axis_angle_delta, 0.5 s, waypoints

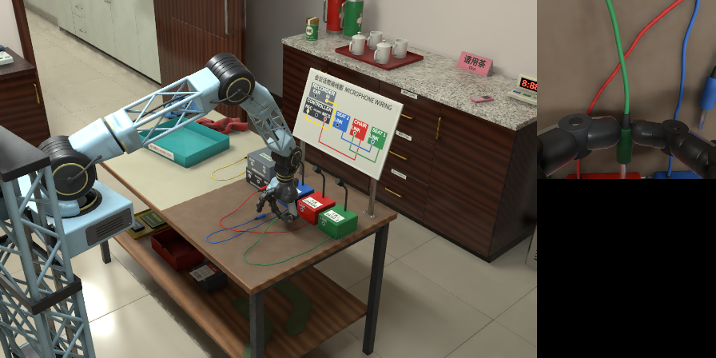R 803 -99 44, 1 8 -100, 14 99 8, 7, tips 0 -17 156, 30 94 176, 0 13 159, -30 94 176. Base. Camera -569 -1304 1280, 63 59 -51, 68 -73 0

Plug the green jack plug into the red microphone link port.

position: 2.1 -0.3 -0.8; rotation: 0.68 -0.71 -0.18 0.2; gripper: 0.0; thumb: 0.0 1.6 -0.9; index: 0.0 0.0 0.0; middle: 0.0 -2.5 -1.6; ring: 0.0 0.0 0.0
base: 0.0 0.0 0.0
